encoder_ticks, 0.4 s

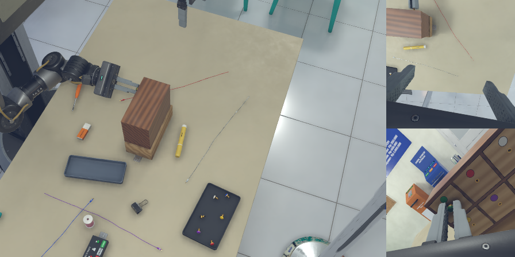R joints 13 5 -77 103 71 -17 -152, 494 6 149, 99 15 0, 13 -83 -55, 10. L joints 128 6 -129 68 -74 48 145, 612 167 418, 0 0 -100, 0 100 0, 110. Torso joints 755. Camera 1050 -713 1388, -22 47 -86, 88 47 3
2201,2104,1167,3223,2853,1854,315,10,3507,2118,575,2820,1202,2591,3694,110,755

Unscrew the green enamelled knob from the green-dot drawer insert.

2208,2106,1149,3224,2871,1848,115,0,3509,2120,577,2824,1202,2589,3697,110,755
